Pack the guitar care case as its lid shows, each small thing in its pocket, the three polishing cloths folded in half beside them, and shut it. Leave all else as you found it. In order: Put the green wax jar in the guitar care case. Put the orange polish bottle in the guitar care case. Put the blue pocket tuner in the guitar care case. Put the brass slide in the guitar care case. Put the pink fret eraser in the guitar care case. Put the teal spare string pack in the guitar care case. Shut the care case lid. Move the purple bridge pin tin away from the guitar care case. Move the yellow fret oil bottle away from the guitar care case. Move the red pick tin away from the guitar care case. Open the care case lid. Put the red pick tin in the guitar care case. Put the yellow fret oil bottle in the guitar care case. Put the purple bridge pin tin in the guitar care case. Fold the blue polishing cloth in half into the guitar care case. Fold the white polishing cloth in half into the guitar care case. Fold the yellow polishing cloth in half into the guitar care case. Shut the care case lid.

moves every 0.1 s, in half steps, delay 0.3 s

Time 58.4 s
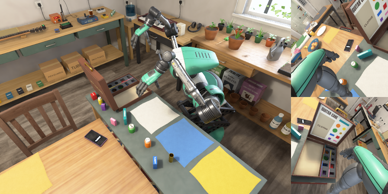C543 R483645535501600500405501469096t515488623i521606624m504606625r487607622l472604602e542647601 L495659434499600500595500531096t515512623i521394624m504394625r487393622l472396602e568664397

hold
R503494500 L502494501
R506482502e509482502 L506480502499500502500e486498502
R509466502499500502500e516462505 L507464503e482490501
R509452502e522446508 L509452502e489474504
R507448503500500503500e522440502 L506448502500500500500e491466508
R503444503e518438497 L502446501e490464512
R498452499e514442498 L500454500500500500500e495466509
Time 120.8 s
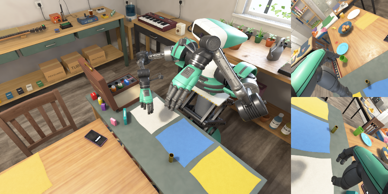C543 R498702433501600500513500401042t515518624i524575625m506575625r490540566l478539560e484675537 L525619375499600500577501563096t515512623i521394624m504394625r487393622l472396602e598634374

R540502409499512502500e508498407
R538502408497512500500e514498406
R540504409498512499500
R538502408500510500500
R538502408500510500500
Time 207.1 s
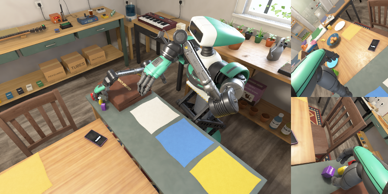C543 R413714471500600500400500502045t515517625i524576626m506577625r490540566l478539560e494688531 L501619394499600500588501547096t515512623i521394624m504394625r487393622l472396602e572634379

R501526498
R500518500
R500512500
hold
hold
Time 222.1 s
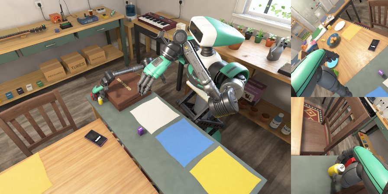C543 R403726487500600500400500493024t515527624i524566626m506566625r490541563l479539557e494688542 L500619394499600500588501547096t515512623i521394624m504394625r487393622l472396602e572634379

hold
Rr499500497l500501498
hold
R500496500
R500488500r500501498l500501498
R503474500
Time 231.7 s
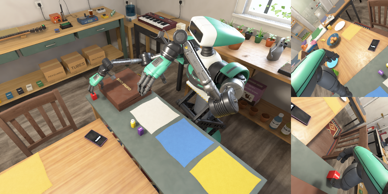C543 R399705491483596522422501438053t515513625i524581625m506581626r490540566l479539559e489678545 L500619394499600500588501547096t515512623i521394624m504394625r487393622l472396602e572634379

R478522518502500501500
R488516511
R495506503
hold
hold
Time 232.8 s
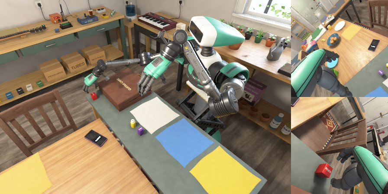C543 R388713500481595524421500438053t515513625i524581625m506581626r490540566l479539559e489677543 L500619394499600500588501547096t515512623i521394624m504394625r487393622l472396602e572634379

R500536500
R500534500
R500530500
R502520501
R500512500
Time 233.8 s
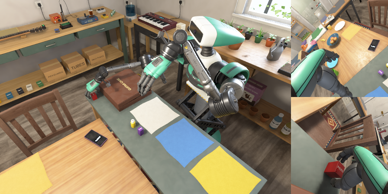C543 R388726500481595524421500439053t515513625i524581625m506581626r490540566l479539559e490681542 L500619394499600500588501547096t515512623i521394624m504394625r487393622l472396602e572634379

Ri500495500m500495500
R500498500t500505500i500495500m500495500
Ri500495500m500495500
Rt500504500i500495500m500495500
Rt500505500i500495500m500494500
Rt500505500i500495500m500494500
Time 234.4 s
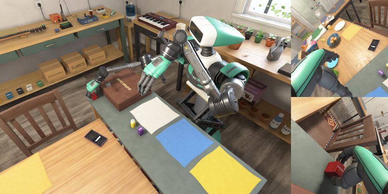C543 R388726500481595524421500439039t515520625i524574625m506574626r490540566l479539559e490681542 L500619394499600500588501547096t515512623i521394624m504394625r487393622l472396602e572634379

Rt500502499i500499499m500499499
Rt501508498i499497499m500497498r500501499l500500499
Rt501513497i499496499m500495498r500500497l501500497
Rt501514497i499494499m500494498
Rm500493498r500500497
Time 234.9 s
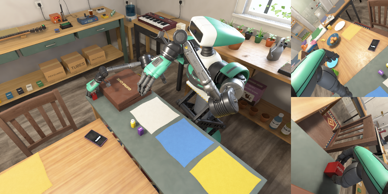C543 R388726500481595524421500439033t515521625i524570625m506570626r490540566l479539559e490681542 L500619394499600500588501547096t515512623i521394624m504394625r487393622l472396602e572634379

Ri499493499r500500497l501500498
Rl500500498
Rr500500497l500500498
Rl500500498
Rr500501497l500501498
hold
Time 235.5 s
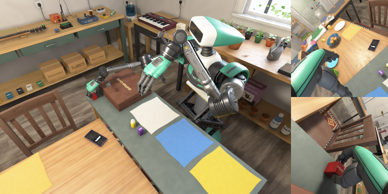C543 R388726500481595524421500439031t515523624i523570626m507570625r491540560l479539554e490681542 L500619394499600500588501547096t515512623i521394624m504394625r487393622l472396602e572634379

R500494500
R500488500r499501499l500501499
R503474500
R504460498e497486513
R509448492r500501499l500501499
R518442481
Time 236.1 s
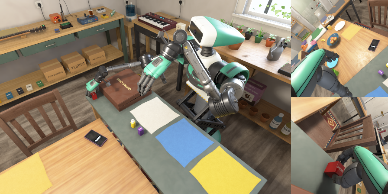C543 R388725500481595524421500439031t515523624i523570626m507570625r490541557l478541552e490681542 L500619394499600500588501547096t515512623i521394624m504394625r487393622l472396602e572634379

R530450465
R543466453
R553482440500502500500
R558492434
R562494429500500500500
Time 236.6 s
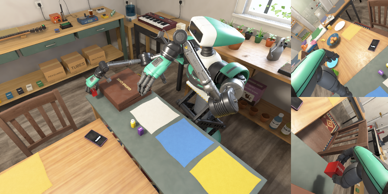C543 R395712493481595524421500439031t515523624i523570626m507570625r490542556l478542551e490679545 L500619394499600500588501547096t515512623i521394624m504394625r487393622l472396602e572634379

R562496429
R562496429
R562496429
R562496429e501504473
R561496431
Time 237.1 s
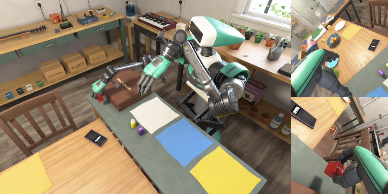C543 R409710476481595524421500439031t515523624i523570626m507570625r490542556l478542551e491683542 L500619394499600500588501547096t515512623i521394624m504394625r487393622l472396602e572634379

R563496435
R567498439
R571502447
R578508457500498500500
R580516467
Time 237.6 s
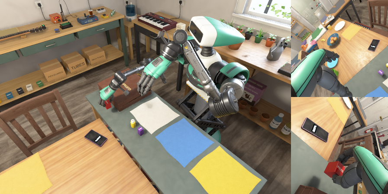C543 R426710458481595524421500439031t515523624i523570626m507570625r490542556l478542551e492685535 L500619394499600500588501547096t515512623i521394624m504394625r487393622l472396602e572634379

R580520474500498500500
R569528481
R554538487500498500500
R536542490
R522540495
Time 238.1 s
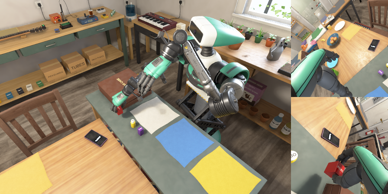C543 R447713448480595524422499438031t515523624i523570626m507570625r490542556l478542551e495691531 L500619394499600500588501547096t515512623i521394624m504394625r487393622l472396602e572634379

R510532498
R504522498
R503512500
R502504501
hold
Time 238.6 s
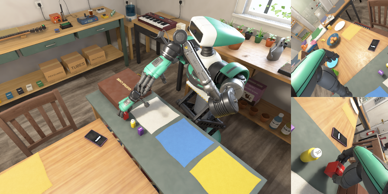C543 R455724446480595524422499437031t515523624i523570626m507570625r490542556l478542551e499697532 L500619394499600500588501547096t515512623i521394624m504394625r487393622l472396602e572634379

Rt499513497i500494498m499493498r500501500
hold
R500500500
R500504500
R500508500e497496503
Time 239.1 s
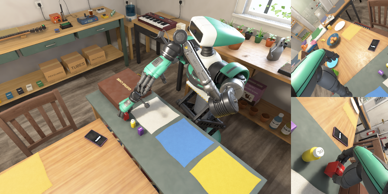C543 R455724446480595524422499437031t514523624i524570625m506570625r490543556l478542551e499697532 L500619394499600500588501547096t515512623i521394624m504394625r487393622l472396602e572634379

R500508500t502513497
R500508500
R502510501
R500506500
R500498500
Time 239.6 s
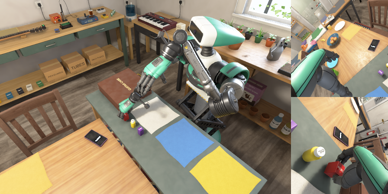C543 R455726446480595524422499437031t514523624i524570625m506570625r490543556l478542551e499697532 L500619394499600500588501547096t515512623i521394624m504394625r487393622l472396602e572634379

hold
hold
hold
hold
hold
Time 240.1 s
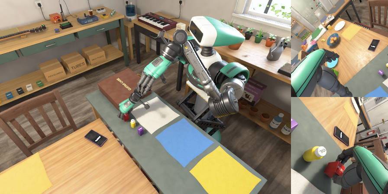C543 R455727446480595524422500437031t514523624i524570625m506570625r490543556l478542551e499697532 L500619394499600500588501547096t515512623i521394624m504394625r487393622l472396602e572634379

R502500501t501510498i500495499m500495498
Rt500504500i500498500m500498500
Rt500499500i500501500m500501500
Rt500499500i500501500m500501500
Rt500498500i500502500m500502500
Rt500498500i500502500m500502500
Rt500495500i500505500m500506500r500500501l500500501
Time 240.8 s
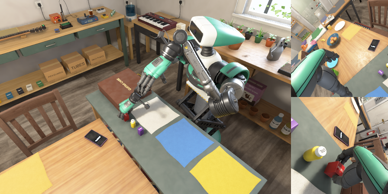C543 R455727446480595524422499437035t514521624i524571625m506571626r490543556l478542551e499697532 L501619394499600500588501547096t515512623i521394624m504394625r487393622l472396602e572634379

Rt500493500i500507500m500508500r500499502l501498503
Rt501494500i500506500r500498506l501497504
Rr500499504l500499504
Ri499502500l500499502
Rr500500502l500500502
hold
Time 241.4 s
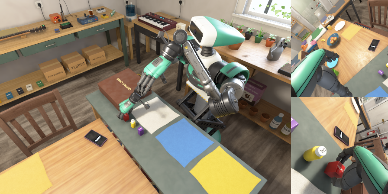C543 R455727447480595524422499437050t515514624i524579625m506580626r490541560l479540554e499697532 L500619394499600500588501547096t515512623i521394624m504394625r487393622l472396602e572634379

Rr500500502l500500502
Rr500500502
Rl500500502
Rr500500502
R500498500l501500501
R500492500r500499501l501500501
R500482500r500499501
R500466500
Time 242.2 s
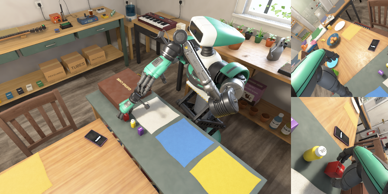C543 R455727447480595524422499437051t515514624i523580625m506580626r490541565l478539559e499697532 L500619394499600500588501547096t515512623i521394624m504394625r487393622l472396602e572634379

R502450501
R499432507
R496420515497500500500
R489428530494500498500
R482444547490498497500t500502500i500498500m500497500
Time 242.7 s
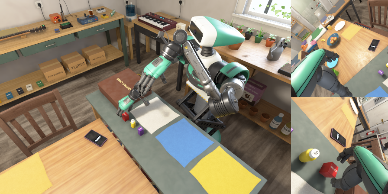C543 R455718447480595524422499437051t515514624i523580625m506580626r490540566l479539560e498695532 L500619394499600500588501547096t515512623i521394624m504394625r487393622l472396602e572634379

R472462567487498497500t500508500i500492500m500492500
R466474581484498497500t500512500i500488500m500487500e505496586
R464482589481498498500t500511500i500489500m500492500e512496597
R465486592480498497500t500503500i500496500m500494499
R463488594481498495500t500503500i500497500
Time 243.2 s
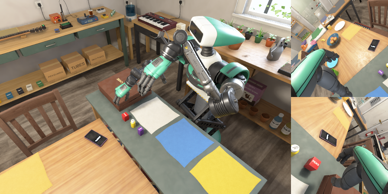C543 R449702461482597513423494437037t515520624i523573625m506573626r490540566l479539560e495691545 L500619394499600500588501547096t515512623i521394624m504394625r487393622l472396602e572634379

R465486592480498497500t500502499i500499500m500497499
R473488594480498499500t500501500m500499500
R482490593482498501500t500502500i500499500
R496492584483498502500t500506499i500497499m500498499r500500498l500500498
R510494574483498505500t500501500i501500500m500500501r499500500l500499500e559452596
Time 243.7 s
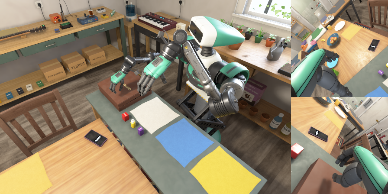C543 R440699485484599494424484437025t515527624i523567625m506566625r490540566l479539560e503689571 L500619394499600500588501547096t515512623i521394624m504394625r487393622l472396602e572634379

R516496569485498506500i500501500e563434594
R519496556487498507500m500501501r500500501l500500501e560436576
R522498543489498507500e556480548
R522500543491498505500e559534522
R523500554489498507500e572570506
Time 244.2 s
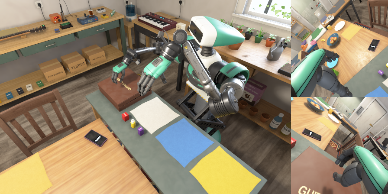C543 R441697504480596479426471439023t515528624i523566625m506566626r490540566l479539560e519676595 L501619394499600500588501547096t515512623i521394624m504394625r487393622l472396602e572634379

R531500573487498510500
R540502588483498512500
R545502595480498515500
R547502592480498515500
R550506581480498515500
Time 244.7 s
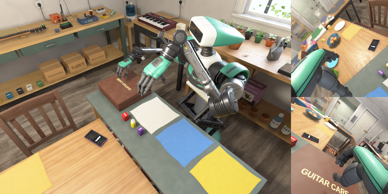C543 R448696517473591468430459442024t515528624i523567625m506566626r490540566l478539560e535689597 L500619394499600500588501547096t515512623i521394624m504394625r487393622l472396602e572634379

R552510570479496517500
R557516556479496519500
R562520547480498522500
R567522541478498524500
R566524535480498525500
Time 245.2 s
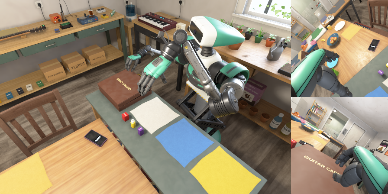C543 R462697540459576450441436452024t515528624i523567625m506566626r490540566l479539560e571708585 L500619394499600500588501547096t515512623i521394624m504394625r487393622l472396602e572634379

R565528531479498527500
R560534528477498525500e542518419
R553544520477496525500e538504443
R542552511480496525500e530496465
R527552504484498520500e518498481
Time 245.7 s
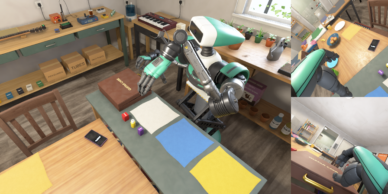C543 R477701550444556439456417465024t515528624i523567625m506566626r490540566l479539560e586716565 L501619394499600500588501547096t515512623i521394624m504394625r487393622l472396602e572634379

R517546498486498514500e508500491
R511532496490498510500e503498497
R505518497495498506500e502498501
Re500498503
hold
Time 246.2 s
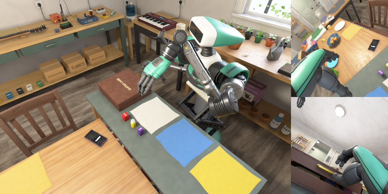C543 R485713552436534431473406479024t515528624i523567625m506566626r490540566l479539560e594716556 L500619394499600500588501547096t515512623i521394624m504394625r487393622l472396602e572634379

hold
hold
R498500496e502498507
R495500493e503496512
R489500488e499496514
R483502483e494498513
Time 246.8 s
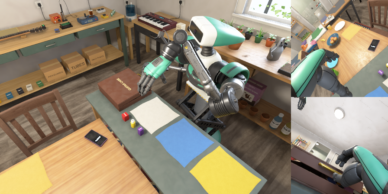C543 R485714551436533431474406479024t515528624i523567625m506566626r490540566l479539560e594715557 L501619394499600500588501547096t515512623i521394624m504394625r487393622l472396602e572634379

R482504481498500499500e491502508
R482506481
R484504482
R486504486
R490504490
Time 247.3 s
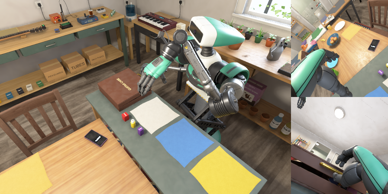C543 R481715547436533430474406480024t515528624i523567625m506566626r490540566l479539560e592715559 L501619394499600500588501547096t515512623i521394624m504394625r487393622l472396602e572634379

R495502493
hold
R500500500
hold
hold
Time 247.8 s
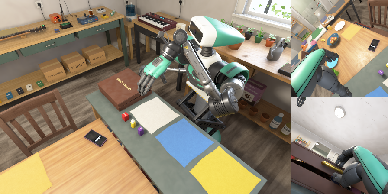C543 R479716545436533430474406480024t515528624i523567625m506566626r490540566l479539560e591717558 L501619394499600500588501547096t515512623i521394624m504394625r487393622l472396602e572634379

Rt500503500i500498500m500497499
Rt500505500i500496500m500494499
Rm500495500
Rt500504500i500496500m500496500
Rt500504500i500496500m500496500
Rt500502500i500496500m500495500
Rt500499500i500496500m500496500
Ri500496500m500495500
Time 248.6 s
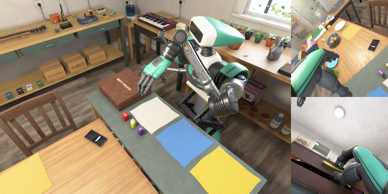C543 R479716545436533430474406480014t515532624i523563625m506561625r490540566l479539560e591717558 L501619394499600500588501547096t515512623i521394624m504394625r487393622l472396602e572634379

Ri500496500m500495500
Ri500495500m500495500
Ri500495500m500500499
Ri500495500m500501499
Rt500508498i499498499m500496498r500500499l500500499
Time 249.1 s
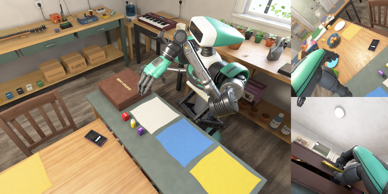C543 R479716545436533430474406480008t515532625i523556625m506554626r490540566l479539560e591717558 L501619394499600500588501547096t515512623i521394624m504394625r487393622l472396602e572634379

Rt501514496i499496497m499492497r500500497l501500497
R500500500t502518494i498493496m499490496
Rr500500497l501501497
Rr500500497l501500497
Rt501515495r500500497l500500498
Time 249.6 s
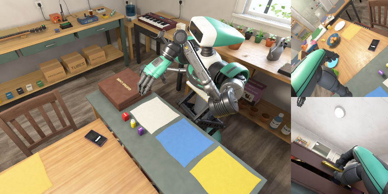C543 R479716544436533430474406480004t515534624i524553625m506552625r490540564l479539558e591717558 L500619394499600500588501547096t515512623i521394624m504394625r487393622l472396602e572634379

Rr500500497l500500498
hold
Rr500501497l500501498
hold
R503492503501498498500
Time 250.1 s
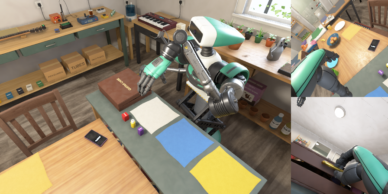C543 R479716544436533430474406480003t515535624i523553625m506552625r490540560l479540554e591717558 L500619394499600500588501547096t515512623i521394624m504394625r487393622l472396602e572634379

R503482503m499491495r499501499l500501498
R502470501505500497500
R498460499507500495500
R496450499506500492500r500501499
R494446498506500492500e507480536
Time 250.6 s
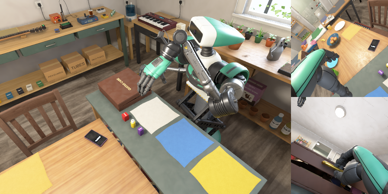C543 R479714544437534430473406478003t515534624i523553625m506552625r490541557l478541552e591716560 L500619394499600500588501547096t515512623i521394624m504394625r487393622l472396602e572634379

R492444494506500492500e503478541
R491442492506500492500e500478541
R488442493506502492500e493478543
R486444492506502492500e491476547
R488444490506500492500
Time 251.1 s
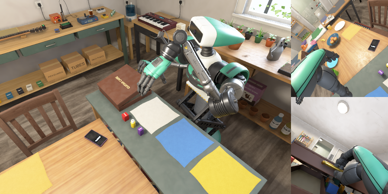C543 R477703543440542432467410473003t515535624i523553625m506552625r490542556l478541551e592712567 L500619394499600500588501547096t515512623i521394624m504394625r487393622l472396602e572634379

R485444490506500492500
R482444488506502492500
R483446486506502492500
R481448485506502492500e468450562
R478446485506500492500e461444564
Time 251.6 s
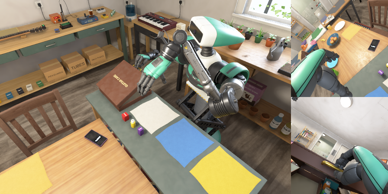C543 R473690539444551435460414467003t515535624i523553625m506552625r490542556l478541551e588705580 L500619394499600500588501547096t515512623i521394624m504394625r487393622l472396602e572634379

R477448484506500492500e457440560
R475448483506502492500i499493497m499490494r500501499
R475450480506502492500
R473452479505502494500e447446537
R472452477505500494500e443458529
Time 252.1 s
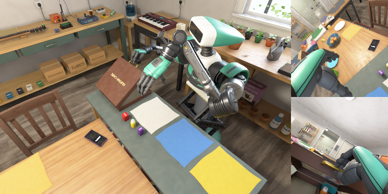C543 R466677534449561440453421461003t515535624i523554625m506552625r490542556l478541551e576688599 L500619394499600500588501547096t515512623i521394624m504394625r487393622l472396602e572634379

R472452477506500492500e440460524
R470454476506502492500e438466517
R470456476505502494500e434472509
R468458477505502494500e432474505
R466458475506502492500
